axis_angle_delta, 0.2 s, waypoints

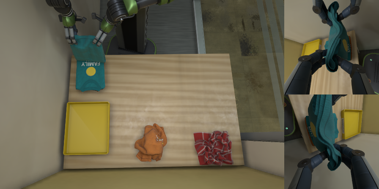R 313 -177 235, 57 12 -81, 79 17 59, 0, tips 0 -7 142, 12 9 145, -12 10 145. L 288 -62 235, 59 -46 -66, -79 -16 -59, 1, tips 0 7 141, 12 -11 146, -12 -12 145. Base. Camera 701 269 1093, -22 -4 -97, -23 97 1

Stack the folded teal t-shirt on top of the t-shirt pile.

right position: 0.1 -0.1 -0.1; rotation: 0.88 -0.37 -0.30 0.3; thumb: 0.0 1.3 -0.7; index: 0.0 -1.2 -0.6; middle: 0.0 -1.4 -0.7
left position: 0.1 -0.1 0.0; rotation: 0.88 -0.22 -0.41 0.4; gripper: 0.0; thumb: 0.0 -1.2 -0.7; index: 0.0 1.5 -0.6; middle: 0.0 1.3 -0.6
base: -0.1 0.0 0.0
